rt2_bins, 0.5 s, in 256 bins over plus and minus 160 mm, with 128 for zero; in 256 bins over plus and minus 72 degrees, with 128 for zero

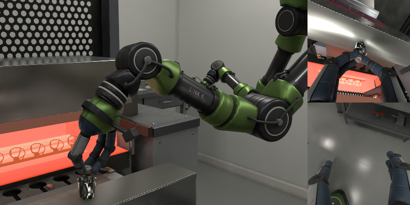R 463 -647 5, 51 -27 -82, -36 -93 8, 126, tips 0 -75 146, 12 74 147, -12 74 147. L 719 510 102, 30 -17 -94, 50 87 0, 8, tips 0 15 145, 12 -9 146, -12 -11 147. Camera 536 1137 356, 8 -98 -19, -100 -8 0

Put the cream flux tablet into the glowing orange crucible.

0 128 128 128 128 128 128 0 128 128 128 128 128 128 128 128 128 128 128 126 128 128 128 255 128 128 128 128 128 128 128 128 128
